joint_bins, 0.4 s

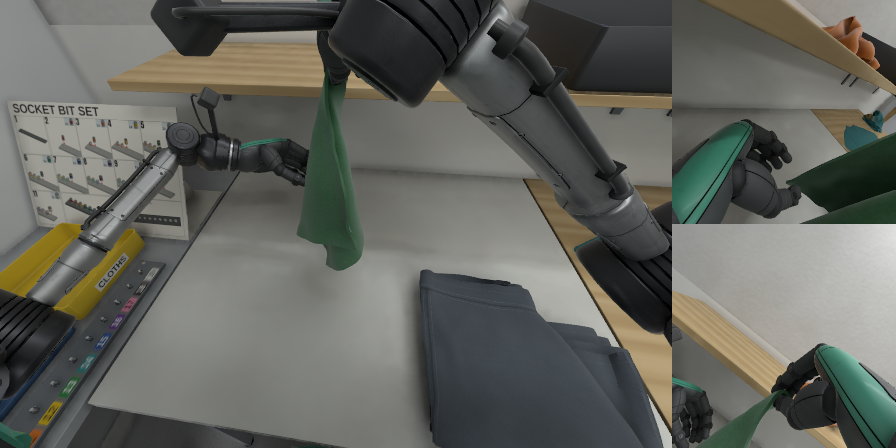R joints 79 13 -53 124 12 -100 54, 479 60 1198, 62 15 -77, 75 18 64, 0, tips 16 43 123, 23 54 126, 5 53 125, -12 48 122, -28 50 109. L joints 45 41 -26 87 104 -63 20, 561 124 990, -29 -86 -42, -95 29 7, 28, tips 15 -25 125, 21 -68 125, 4 -69 125, -13 -69 122, -28 -71 109. Torso joints 241. Base. Head 8 38. Camera 141 12 1295, 70 11 -71, 14 -99 -2

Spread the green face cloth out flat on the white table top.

128 128 128 128 128 128 128 0 128 128 128 128 128 128 128 128 128 128 128 128 128 128 128 118 124 122 143 117 143 136 71 128 128 128 128 129 128 128 128 128 128 128 128 128 129 128 128 128 128 128 128 128
